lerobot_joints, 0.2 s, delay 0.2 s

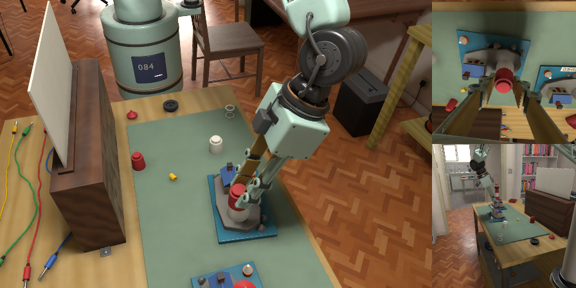R joints -16 51 86 -25 55 -50, 867 120 123, -5 -37 -93, 99 -13 0, 44. Torso joints 154. Camera 1282 -59 696, -69 20 -69, 27 96 0
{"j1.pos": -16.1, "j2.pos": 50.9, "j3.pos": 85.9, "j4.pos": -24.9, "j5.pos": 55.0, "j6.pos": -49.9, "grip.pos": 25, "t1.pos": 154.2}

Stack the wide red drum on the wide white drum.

{"j1.pos": -16.1, "j2.pos": 51.0, "j3.pos": 85.8, "j4.pos": -24.9, "j5.pos": 55.0, "j6.pos": -49.8, "grip.pos": 32, "t1.pos": 154.2}
